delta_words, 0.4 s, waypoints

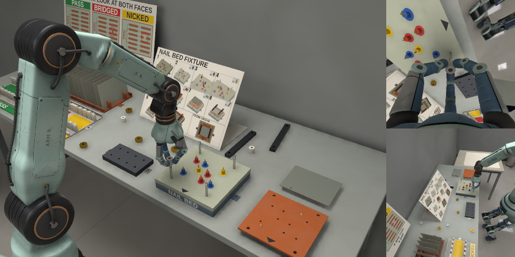R -99 736 912, 0 100 0, -100 0 8, 14, tips 0 -15 146, 12 7 146, -14 8 146. Base. Camera 853, -2 56 83, 100 4 0

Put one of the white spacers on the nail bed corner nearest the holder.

R down 25 tipaway 0 close 14t500510495i486492492m513493493
